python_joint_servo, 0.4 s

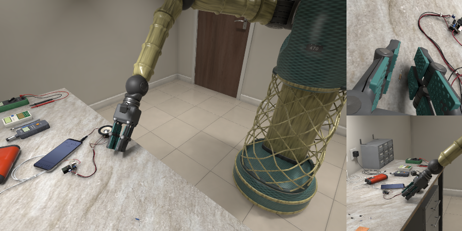R joints 105 37 33 75 139 4 -20, 1015 -350 35, 67 27 -69, 38 -93 0, 24. Torso joints 638. Camera 1236 153 481, -60 -59 -53, -70 71 -1
arm.servo_j([1.838, 0.638, 0.576, 1.307, 2.431, 0.062, -0.344])
arm.gripper.move(0.024)
torso.move(0.638)

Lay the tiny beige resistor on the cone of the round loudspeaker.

arm.servo_j([1.820, 0.637, 0.589, 1.293, 2.426, 0.063, -0.346])
